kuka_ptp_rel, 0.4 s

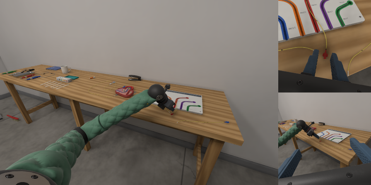R joints 13 40 19 143 -90 62 -15, 549 -272 269, 58 81 -7, 81 -57 13, 110. L joints 41 43 -32 119 -133 84 26, 796 229 56, 62 -24 -75, -36 -93 0, 28. Torso joints 560. Camera 137 48 499, 75 48 -45, 54 -84 0

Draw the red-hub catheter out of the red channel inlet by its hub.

R: PTP_REL {A1 0.03, A2 0.00, A3 -0.06, A4 -0.02, A5 -0.01, A6 -0.01, A7 -0.01}
L: PTP_REL {A1 -0.08, A2 -0.63, A3 -0.57, A4 -0.63, A5 -0.64, A6 -0.33, A7 0.01}
